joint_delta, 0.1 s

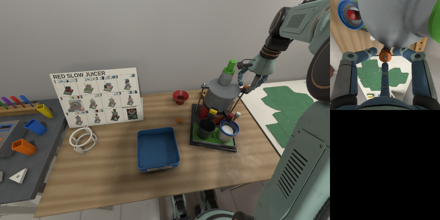R joints 29 16 81 5 74 2, 448 -232 255, 0 0 -100, 85 -52 0, 42, tips 0 -29 146, 25 14 146, -25 15 147. Torso joints 160. Base. Head -8 51. Camera 56 199 644, 62 -9 -78, -14 -99 0

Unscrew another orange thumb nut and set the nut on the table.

R500499501500500500494t500506500i496497500m505497500 B500500500 E501500
